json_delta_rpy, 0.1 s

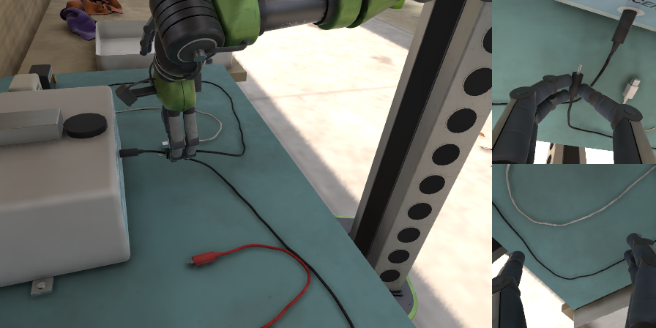R 532 40 137, 3 2 -100, 98 -17 2, 126, tips 0 -75 146, 12 74 147, -12 74 147. L 481 337 74, 0 -1 -100, 47 -88 1, 7, tips 0 13 144, 12 -10 146, -12 -12 146. Base. Camera 378 843 412, -2 -81 -58, -100 -2 6

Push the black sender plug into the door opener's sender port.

{"left": {"position": {"x": -1.5, "y": 20.5, "z": -0.4}, "rotation": {"roll": 0.0, "pitch": -0.2, "yaw": -0.6}, "grip": 0.00, "index": {"index_x": 0.0, "index_y": -1.0, "index_z": 0.0}, "middle": {"middle_x": 0.0, "middle_y": -1.0, "middle_z": 0.0}}}
